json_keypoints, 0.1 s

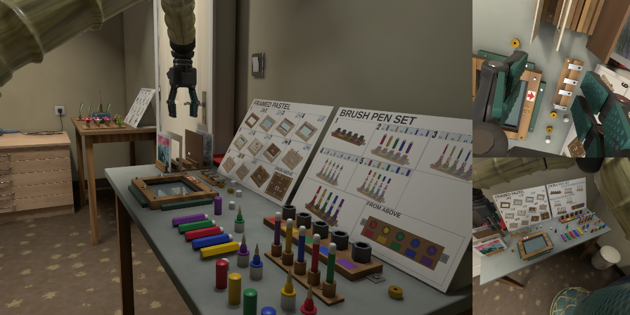R 783 194 1021, -1 0 -100, 97 -23 -1, 60. Camera 161 -872 1124, 61 76 -21, 78 -62 2
{"arm": {"points": [783.7, 194.7, 1140.9, 743.8, 203.4, 1021.1, 821.7, 185.2, 1020.6]}}

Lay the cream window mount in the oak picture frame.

{"arm": {"points": [786.1, 200.0, 1142.2, 746.6, 207.7, 1022.3, 825.2, 192.8, 1022.1]}}
